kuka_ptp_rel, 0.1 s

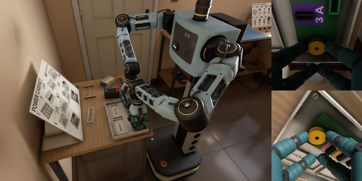R joints 85 26 -119 111 60 -56 -32, 395 -34 42, 19 15 -97, -63 78 0, 20, tips 18 -17 131, 19 19 131, -19 9 128, -19 -9 128. L joints 66 36 -97 109 60 -91 76, 383 145 42, 1 24 -97, -100 3 -1, 19, tips 19 17 131, 19 -18 131, -19 -5 127, -19 6 127. Torso joints 767. Base. Camera 582 660 733, -25 -73 -64, -95 31 2

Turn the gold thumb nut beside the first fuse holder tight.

R: PTP_REL {A1 -1.70, A2 -1.10, A3 1.77, A4 -1.06, A5 -0.28, A6 -4.51, A7 11.89}
R: GRIP(4.6)
R: SET_thumb({thumb_x 0.0, thumb_y 3.2, thumb_z -1.0})
R: SET_index({index_x 0.0, index_y -4.7, index_z -2.2})
R: SET_middle({middle_x 0.0, middle_y -4.2, middle_z -2.2})
R: SET_ring({ring_x 0.0, ring_y 4.1, ring_z -2.2})
L: PTP_REL {A1 1.37, A2 0.90, A3 -1.97, A4 1.76, A5 -1.97, A6 2.58, A7 -10.74}
L: GRIP(3.7)
